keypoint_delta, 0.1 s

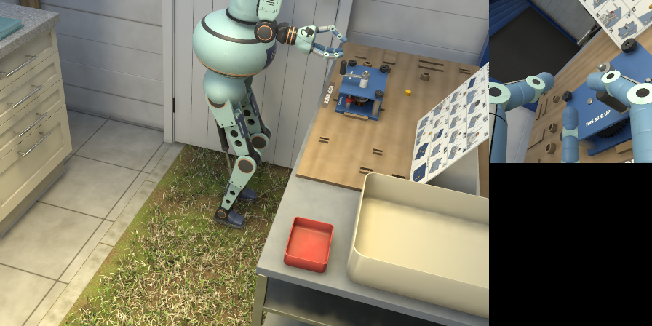R 370 710 1634, 98 11 -16, -14 98 -16, 39, tips 0 -27 147, 24 14 147, -25 14 147. Base. Camera 1755, 5 59 80, 100 -8 0

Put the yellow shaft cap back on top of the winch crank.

R525466490498506557508485534t500501500i499499500m502499500 B500500500
